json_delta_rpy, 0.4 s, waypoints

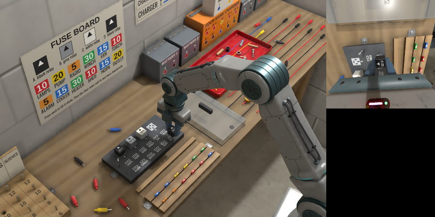R 593 -110 65, 0 0 -100, -99 14 0, 27. Base. Camera 123 705 1150, 37 -59 -72, -84 -54 1

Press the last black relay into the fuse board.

{"arm": {"position": {"x": 84.1, "y": -0.5, "z": -1.2}, "rotation": {"roll": 0.0, "pitch": -0.5, "yaw": 0.0}, "grip": 0.16}, "base": {"forward": -0.1, "left": 0.0, "turn_left": 0.0}}
